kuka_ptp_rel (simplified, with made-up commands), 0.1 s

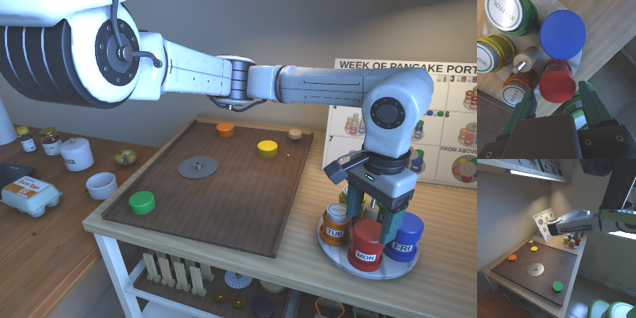R joints 1 66 90 110 -68 -98 -68, 535 -341 109, 0 0 -100, -65 -76 0, 66. Torso joints 507. Base. Camera 51 -287 531, 79 31 -54, 33 -94 -5

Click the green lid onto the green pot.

PTP_REL {A1 -2.14, A2 -0.23, A3 0.36, A4 2.13, A5 0.05, A6 -0.54, A7 -0.84}
